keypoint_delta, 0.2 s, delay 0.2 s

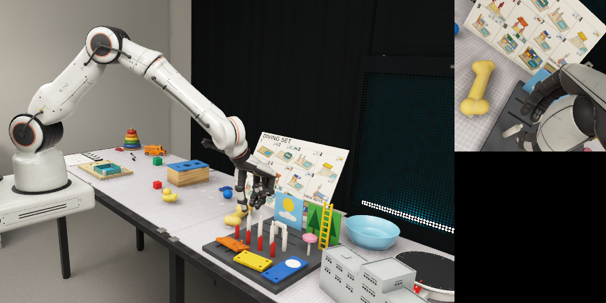R 88 468 1132, -1 100 0, 73 1 68, 26, tips 21 43 177, 34 90 178, 9 90 178, -14 57 94, -30 55 84. Base. Camera 587, 1 25 97, 100 -3 0

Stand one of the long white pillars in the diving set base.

R498500501503501504497500498t500500499m500500500r500500500l500500500 B500500500
